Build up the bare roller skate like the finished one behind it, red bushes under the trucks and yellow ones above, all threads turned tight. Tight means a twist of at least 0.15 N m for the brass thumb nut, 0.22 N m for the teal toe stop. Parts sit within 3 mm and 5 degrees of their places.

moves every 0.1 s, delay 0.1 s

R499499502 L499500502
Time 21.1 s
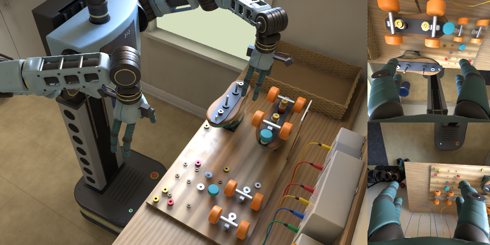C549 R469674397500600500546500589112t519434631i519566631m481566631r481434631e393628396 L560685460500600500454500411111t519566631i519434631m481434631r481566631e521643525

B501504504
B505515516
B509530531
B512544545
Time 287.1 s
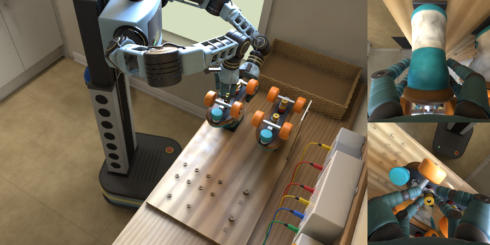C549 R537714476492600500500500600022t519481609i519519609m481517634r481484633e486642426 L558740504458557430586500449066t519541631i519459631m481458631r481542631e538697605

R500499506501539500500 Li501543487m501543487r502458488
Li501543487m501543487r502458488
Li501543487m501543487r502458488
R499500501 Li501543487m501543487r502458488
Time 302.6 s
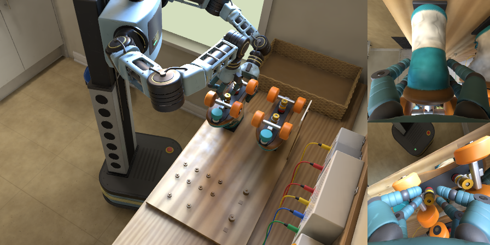C549 R539714480496600507583499556022t519481609i519519609m481523631r481478632e488658421 L558740504458557430586500449066t519541631i519459631m481458631r481542631e538697605

Rm500495500r500505500 Li501543487m501543487r502458488
Rm500496501r500504501 Li501543487m501543487r502458488
Li501543487m501543487r502458488
Rm500496501r500504501 Li501543487m501543487r502458488
Rm500495500r500505500 Li501543487m501543487r502458488
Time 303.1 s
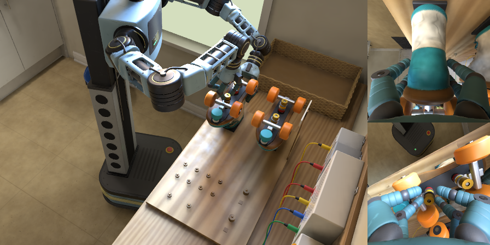C549 R539714480496600507583500556022t519481609i519519609m481519632r481481632e488658421 L558740504458557430586500449066t519541631i519459631m481458631r481542631e538697605

Rm500495500r500506499 Li501543487m501543487r502458488
Rm500494499r500507499 Li501543487m501543487r502458488
Rm500494499 Li501543487m501543487r502458488
Li501543487m501543487r502458488
Rm500494499 Li501543487m501543487r502458488
Li501543487m501543487r502458488
Li501543487m501543487r502458488
Li501543487m501543487r502458488
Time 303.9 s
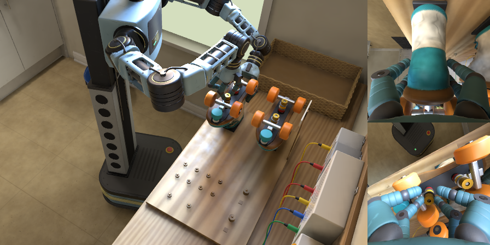C549 R539714480496600507583500555022t519481609i519519609m481517633r481484633e488658421 L558740504458557430586500449066t519541631i519459631m481458631r481542631e538697605

Li501543487m501543487r502458488
Li501543487m501543487r502458488
R501500501500513500500 Li501543487m501543487r502458488
R504501503500537500500 Li501543487m501543487r502458488
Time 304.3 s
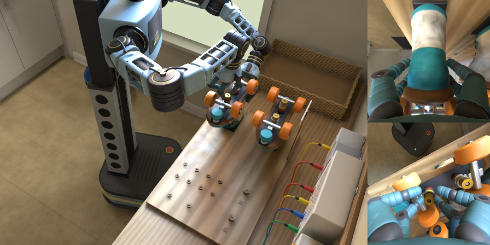C549 R539714480496600507583500555022t519481609i519519609m481517633r481484633e488658421 L558740504458557430586500449066t519541631i519459631m481458631r481542631e538697605

R507501503500559500500 Li501543487m501543487r502458488
R509500502500571500500e500493502 Li501543487m501543487r502458488
R510500500500574500500e500491502 Li501543487m501543487r502458488
R510500498500576500500e500491502 Li501543487m501543487r502458488
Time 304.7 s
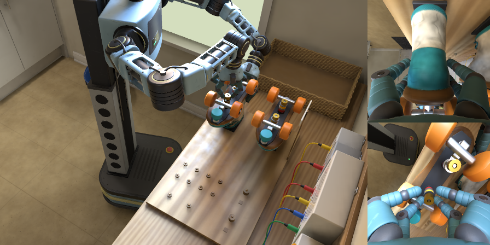C549 R541714481500600508600500504022t519481609i519519609m481517633r481484633e488657421 L558740504458557430586500449066t519541631i519459631m481458631r481542631e538697605

R509500495500576500500e500493502 Li501543487m501543487r502458488
R508500493500576499500e499493502 Li501543487m501543487r502458488
R506500491500576499500e499493502 Li501543487m501543487r502457488
R504500490500576499500e499493502 Li501543487m501543487r502457488
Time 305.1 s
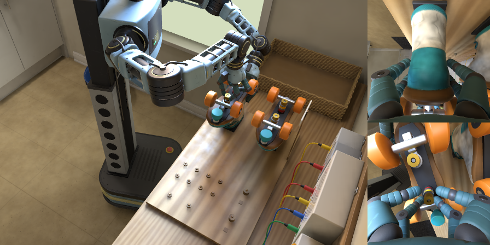C549 R545714479506600505558500419022t519481609i519519609m481516633r481484633e488654422 L558740504458557430586500449066t519541631i519459631m481458631r481542631e538697605

R501500490500576499500e500492503 Li501543487m501543487r502457488
R499500490500575500500e500492503 Li501543487m501543487r502457488
R496500490500575500500 Li501543487m501543487r502457488
R494500490500576500500 Li501543487m501543487r502457488
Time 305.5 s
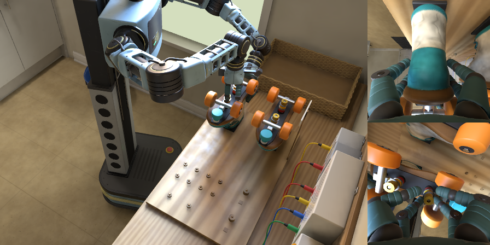C549 R546714475508600498474500403022t519481609i519519609m481516633r481484633e488651422 L558740504458557430586500449066t519541631i519459631m481458631r481542631e538697605

R492500492499576500500 Li501543487m501543487r502457488
R490500494499576500500e501492504 Li501543487m501543487r502457488
R489500496499575500500e501490505 Li501543487m501543487r502457488
R488500498499576500500e500491504 Li501543487m501543487r502458488
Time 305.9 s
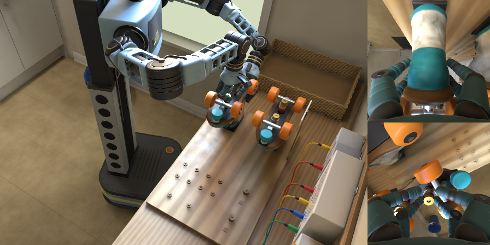C549 R544714472503600493409500459022t519481609i519519609m481516633r481484633e487649423 L558740504458557430586500449066t519541631i519459631m481458631r481542631e538697605

R488500500500576500500e501493504 Li501543487m501543487r502458488
R488500503500576500500e501493504 Li501543487m501543487r502457488
R489500505500575500500e501493504 Li501543487m501543487r502457488
R490500507500575501500e501493504 Li501543487m501543487r502458488
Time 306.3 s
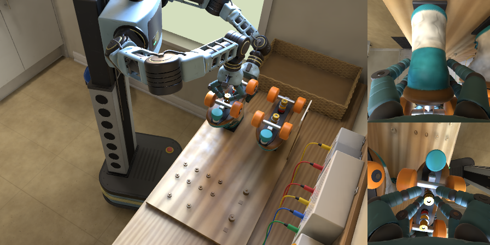C549 R540714472497600493411500545022t519481609i519519609m481516633r481484633e487646424 L558740504458557430586500449066t519541631i519459631m481458631r481542631e538697605

R492500509500576501500e501493504 Li501543487m501543487r502458488
R494500510500576501500e500492505 Li501543487m501543487r502458488
R497500511500576500500 Li501543487m501543487r502458488
R499500511500576500500 Li501543487m501543487r502458488
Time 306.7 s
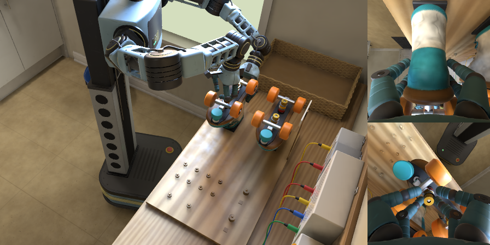C549 R537714475492600498467500595022t519481609i519519609m481517633r481484633e487644425 L558740504458557430586500449066t519541631i519459631m481458631r481542631e538697605

R500499510500562500500 Li501543487m501543487r502458488
R500500506500539500500 Li501543487m501543487r502458488
Li501543487m501543487r502458488
Li501543487m501543487r502458488
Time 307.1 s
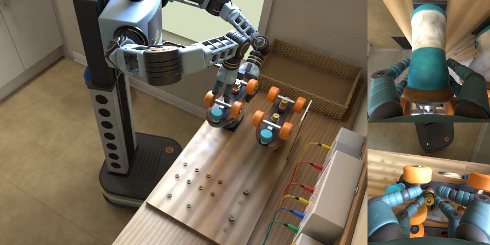C549 R538714478493600503542500591022t519481609i519519609m481517633r481484633e486641426 L558740504458557430586500449066t519541631i519459631m481458631r481542631e538697605

Li501543487m501543487r502458488
Li501543487m501543487r502458488
Rm500505500r500495500 Li501543487m501543487r502458488
Li501543487m501543487r502458488
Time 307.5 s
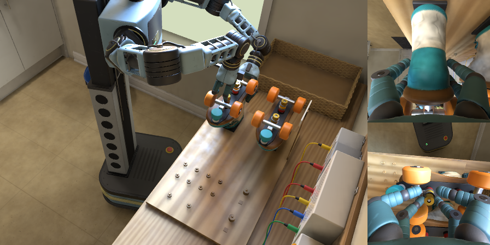C549 R538714478493600504544500590022t519481609i519519609m481517634r481484633e486641426 L558740504458557430586500449066t519541631i519459631m481458631r481542631e538697605

Li501543487m501543487r502458488
R499499501m500504499r500496499 Li501543487m501543487r502458488
Rm500501499r500496499 Li501543487m501543487r502458488
Rr500495500 Li501543487m501543487r502458488
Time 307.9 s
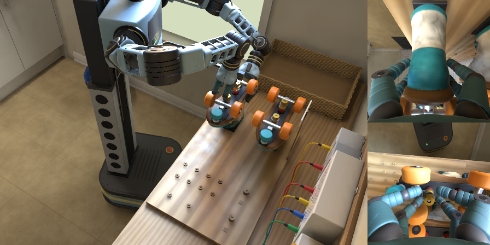C549 R538714478493600504544500590022t519481609i519519609m481522633r481480633e486641426 L558740504458557430586500449066t519541631i519459631m481458631r481542631e538697605

Rr500498500 Li501543487m501543487r502458488
Rm500500499r500500499 Li501543487m501543487r502458488
Li501543487m501543487r502458488
Li501543487m501543487r502458488
Li501543487m501543487r502458488
Li501543487m501543487r502458488
Li501543487m501543487r502458488
Li501543487m501543487r502458488
Li501543487m501543487r502458488
R499500499500488500500 Li501543487m501543487r502458488
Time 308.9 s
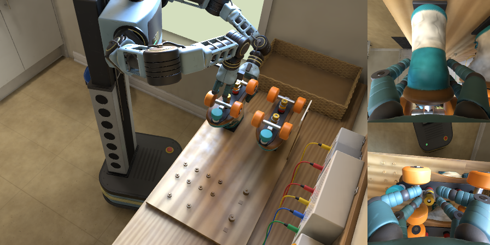C549 R538714478493600504544500590022t519481609i519519609m481522632r481478632e486641426 L558740504458557430586500449066t519541631i519459631m481458631r481542631e538697605

R498500495500465500500 Li501543487m501543487r502458488
R498500492500445500500e503506498 Li501543487m501543487r502458488
R499499490500433500500e503507497 Li501543487m501543487r502458488
R500499491500429500500e503507498 Li501543487m501543487r502458488
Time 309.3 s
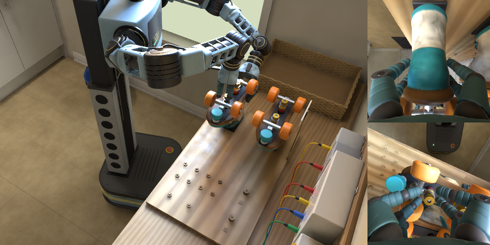C549 R537714476492600501504500600022t519481609i519519609m481522632r481478632e486643426 L558740504458557430586500449066t519541631i519459631m481458631r481542631e538697605

R502499491500428500500e503508498 Li501543487m501543487r502458488
R504500492500428500500e503508498 Li501543487m501543487r502458488
R507500493500428500500e503507498 Li501543487m501543487r502458488
R508500495499428500500e503507498 Li501543487m501543487r502458488
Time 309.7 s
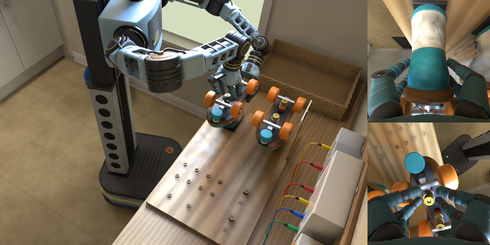C549 R538714473493600495436499577022t519481609i519519609m481522632r481478632e487645424 L558740504458557430586500449066t519541631i519459631m481458631r481542631e538697605

R509500497499428499500e503507499 Li501543487m501543487r502458488
R509500499500428499500e502507498 Li501543487m501543487r502458488
R510499502500428500500 Li501543487m501543487r502458488
R509499503500428500500 Li501543487m501543487r502458488
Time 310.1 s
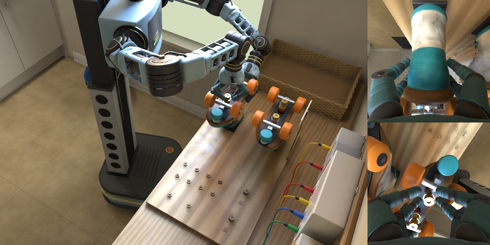C549 R542714472500600492400500493022t519481609i519519609m481522632r481478632e487647424 L558740504458557430586500449066t519541631i519459631m481458631r481542631e538697605

R508499505500429500500 Li501543487m501543487r502458488
R507500507500429499500e501507498 Li501543487m501543487r502458488
R505500509500428499500e501506499 Li501543487m501543487r502458488
R503500510500428499500e501506499 Li501543487m501543487r502458488
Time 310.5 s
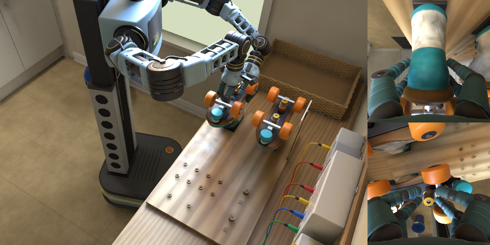C549 R545714473506600495438499421022t519481609i519519609m481522632r481478632e488650423 L558740504458557430586500449066t519541631i519459631m481458631r481542631e538697605

R501499511500428500500m500501499e501507498 Li501543487m501543487r502458488
R499499511500428500500e502508498 Li501543487m501543487r502458488
R497499511500428500500e502508498 Li501543487m501543487r502458488
R495500510501428500500e501508498 Li501543487m501543487r502458488
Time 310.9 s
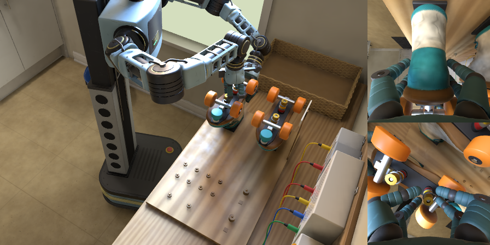C549 R546714476508600500507499400022t519481609i519519609m481522631r481478632e488652422 L558740504458557430586500449066t519541631i519459631m481458631r481542631e538697605

R493500509501428500500 Li501543487m501543487r502458488
R492500508500428500500 Li501543487m501543487r502458488
R490499506500429500500 Li501543487m501543487r502458488
R491499504500441500500 Li501543487m501543487r502458488
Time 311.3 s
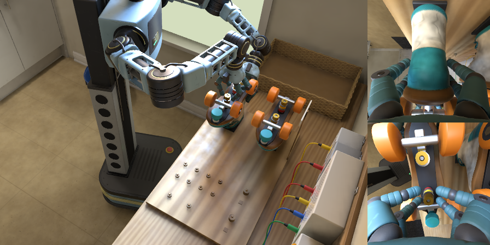C549 R544714480505600506579500439022t519481609i519519609m481523631r481478632e488655421 L558740504458557430586500449066t519541631i519459631m481458631r481542631e538697605

R494499503500463500500 Li501543487m501543487r502458488
Li501543487m501543487r502458488
R499500501500496500500 Li501543487m501543487r502458488
Li501543487m501543487r502458488
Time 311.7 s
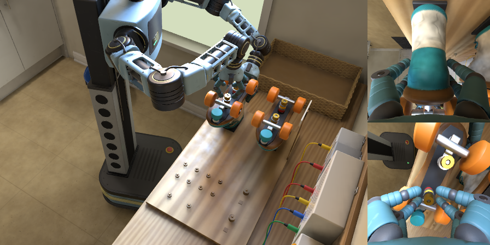C549 R542714481501600508599500488022t519481609i519519609m481523631r481478632e488657421 L558740504458557430586500449066t519541631i519459631m481458631r481542631e538697605

Li501543487m501543487r502458488
Rm500492500r500508499 Li501543487m501543487r502458488
Rm500482495r500520493 Li501543487m501543487r502458488
Rm500480493r500520493 Li501543487m501543487r502458488
Rm500481492r500519492 Li501543487m501543487r502457488
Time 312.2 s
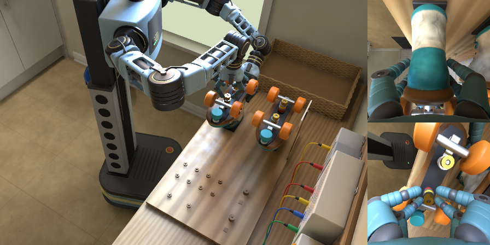C549 R542714481501600508599500488022t519481609i519519609m481517630r481483631e488657421 L558740504458557430586500449066t519541631i519459631m481458631r481542631e538697605

Rm500481492r500519492 Li501543487m501543487r502458488
Li501543487m501543487r502458488
Li501543487m501543487r502458488
Li501543487m501543487r502458488
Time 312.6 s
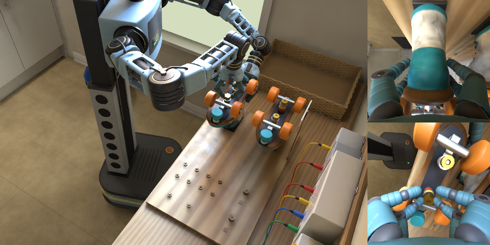C549 R542714481501600508599500488022t519481609i519519609m481516630r481483631e488657421 L558740504458557430586500449066t519541631i519459631m481458631r481542631e538697605

Li501543487m501543487r502458488
Li501543487m501543487r502458488
Li501543487m501543487r502458488
Li501543487m501543487r502458488
Li501543487m501543487r502458488
Li501543487m501543487r502458488
Li501543487m501543487r502458488
Li501543487m501543487r502458488
Li501543487m501543487r502458488
R499498501e500495501 Li501543487m501543487r502458488
Re500495501 Li501543487m501543487r502458488
Li501543487m501543487r502458488
Li501543487m501543487r502458488
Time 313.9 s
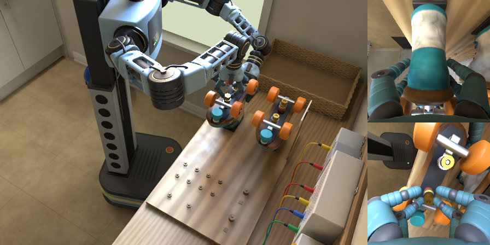C549 R542714481501600508599500488022t519481609i519519609m481516630r481483631e488656421 L558740504458557430586500449066t519541631i519459631m481458631r481542631e538697605

Li501543487m501543487r502458488
Li501543487m501543487r502458488
Li501543487m501543487r502458488
R500498500500512500500 Li501543487m501543487r502458488
R503498499500533500500 Li501543487m501543487r502458488
R506498498500553500500 Li501543487m501543487r502458488
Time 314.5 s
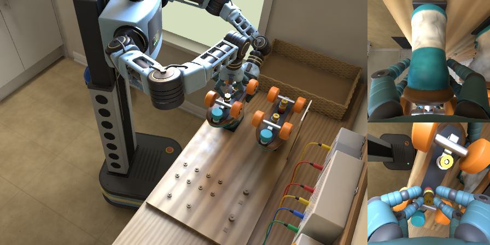C549 R543714481502600508598500481022t519481609i519519609m481516630r481484631e488656421 L558740504458557430586500449066t519541631i519459631m481458631r481542631e538697605

R507499496499564500500 Li501543487m501543487r502458488
R507498494499568500500e501492503 Li501543487m501543487r502458488
R505498493499568500500e500490503 Li501543487m501543487r502458488
R503498491500569499500e499490503 Li501543487m501543487r502458488
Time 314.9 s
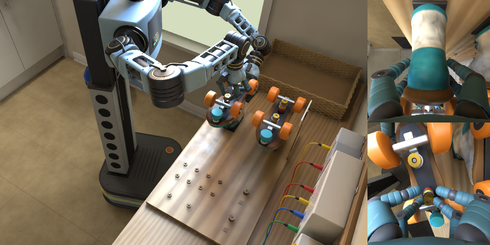C549 R545714479506600505561500421022t519481609i519519609m481515630r481484631e488655422 L558740504458557430586500449066t519541631i519459631m481458631r481542631e538697605

R502498491500569499500e500492503 Li501543487m501543487r502458488
R500498491500569500500e500494502 Li501543487m501543487r502458488
R498499491500568500500e501494503 Li501543487m501543487r502457488
R496499491500568500500e501493504 Li501543487m501543487r502457488
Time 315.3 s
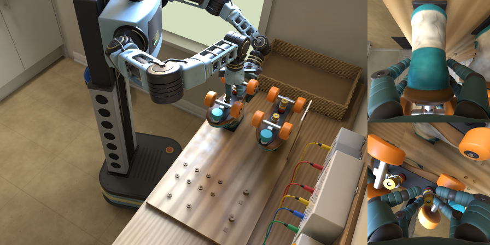C549 R546714475508600499485500401022t519481609i519519609m481516630r481484631e488652422 L558740504458557430586500449066t519541631i519459631m481458631r481542631e538697605

R494498492499569500500e501492504 Li501543487m501543487r502458488
R492498493499569501500e501492504 Li501543487m501543487r502457488
R491498495500569501500e502493504 Li501543487m501543487r502457488
R490499497500568500500e501493503 Li501543487m501543487r502457488
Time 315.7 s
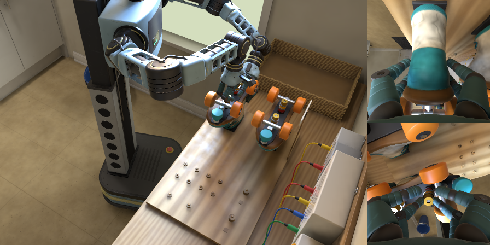C549 R544714472505600493419500442022t519481609i519519609m481516630r481484631e487650423 L558740504458557430586500449066t519541631i519459631m481458631r481542631e538697605

R489499498500568500500e500493503 Li501543487m501543487r502458488
R490498500499557500500 Li501543487m501543487r502457488
R493498500500536500500 Li501543487m501543487r502457488
Li501543487m501543487r502457488
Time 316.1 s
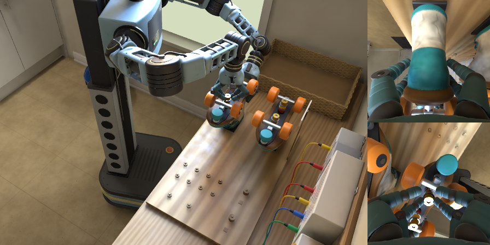C549 R542715472500600492400500505022t519481609i519519609m481516630r481484631e487647424 L558740504458557430586500449066t519541631i519459631m481458631r481542631e538697605

R498499500500504500500 Li501543487m501543487r502458488
Li501543487m501543487r502458488
Li501543487m501543487r502457488
R499498501500502500500 Li501543487m501543487r502457488
R497498501500515500500 Li501543487m501543487r502457488
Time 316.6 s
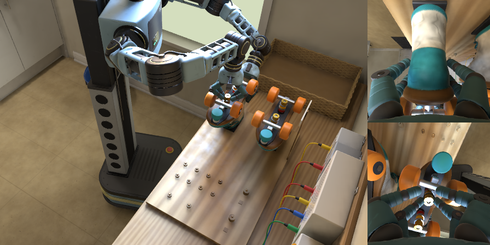C549 R541714472498600492402500519022t519481609i519519609m481516630r481484631e487647424 L558740504458557430586500449066t519541631i519459631m481458631r481542631e538697605

R495498502500531500500 Li501543487m501543487r502458488
R493499503500543500500 Li501543487m501543487r502458488
R493499504500545500500 Li501543487m501543487r502457488
R495499503500533500500 Li501543487m501543487r502457488
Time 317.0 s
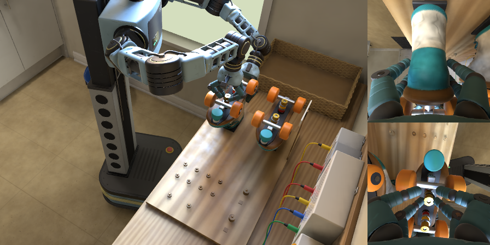C549 R540714472496600492411500545022t519481609i519519609m481516630r481484630e487647424 L558740504458557430586500449066t519541631i519459631m481458631r481542631e538697605

Li501543487m501543487r502457488
R498498501 Li501543487m501543487r502457488
Li501543487m501543487r502457488
Li501543487m501543487r502457488
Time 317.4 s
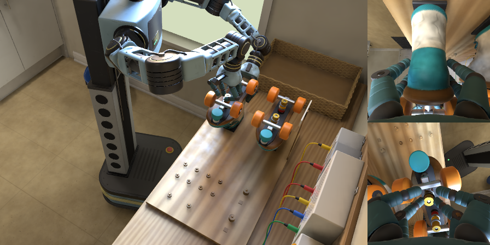C549 R539714473494600494427500569022t519481609i519519609m481516630r481484630e487646424 L558740504458557430586500449066t519541631i519459631m481458631r481542631e538697605

Li501543487m501543487r502458488
R498499502500510500500 Li501543487m501543487r502458488
R496499504500527500500e500495502 Li501543487m501543487r502458488
R495499506500542500500e499493503 Li501543487m501543487r502457488
R495498507500551499500e499493503 Li501543487m501543487r502457488
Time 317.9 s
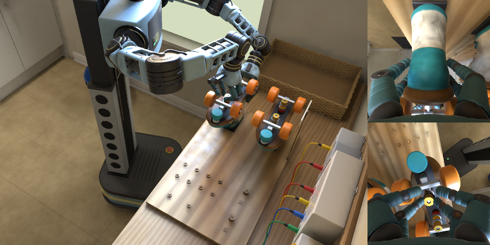C549 R538715473493600494435500576022t519481609i519519609m481516630r481484630e487646425 L558740504458557430586500449066t519541631i519459631m481458631r481542631e538697605

R496499507500544500500e499495502 Li501543487m501543487r502458488
R498498505500528500500 Li501543487m501543487r502458488
Li501543487m501543487r502458488
Li501543487m501543487r502457488
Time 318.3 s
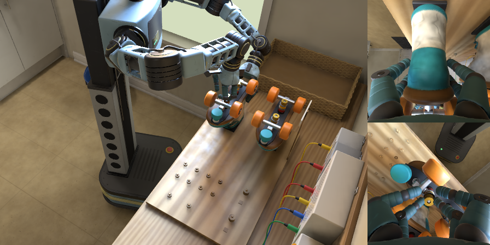C549 R537714475492600498476500597022t519481609i519519609m481516630r481485630e487644425 L558740504458557430586500449066t519541631i519459631m481458631r481542631e538697605

Li501543487m501543487r502457488
Li501543487m501543487r502458488
R499499501500503499500 Li501543487m501543487r502458488
R499499503500516499500 Li501543487m501543487r502458488
R499499505500531499500 Li501543487m501543487r502457488
